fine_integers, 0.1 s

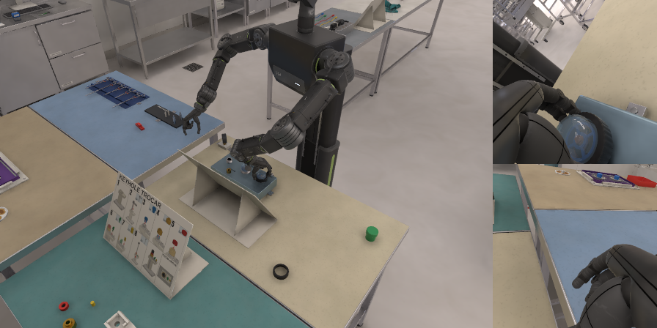R 440 -333 160, 22 41 -88, 88 -47 0, 32, tips 13 8 104, 13 70 105, 5 37 62, -8 34 55, -18 33 50. L 306 49 71, 0 -1 -100, 97 -25 0, 52, tips 14 -8 104, 20 -72 105, 4 -72 105, -8 -35 48, -18 -34 44. Base. Camera 1054 987 1154, -44 -62 -64, -81 59 -2
43960,-33251,16005,-24251,-14573,-6010,3236,1307,845,10434,1259,7002,10541,537,3680,6198,-815,3415,5522,-1825,3263,4970,30574,4897,7106,24766,19137,-145,5189,1390,-752,10443,2019,-7193,10483,406,-7210,10534,-823,-3482,4770,-1806,-3381,4354,0,0,0

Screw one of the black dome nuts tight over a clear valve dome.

43945,-33222,16018,-24252,-14577,-6003,3232,1312,811,10435,1263,7065,10535,539,3681,6207,-816,3419,5534,-1809,3291,4919,30596,4905,7144,26570,16758,-40,3708,1434,-2883,10142,1912,-6120,10403,464,-6216,10395,-826,-3538,4705,-1792,-3432,4305,5,-18,-1
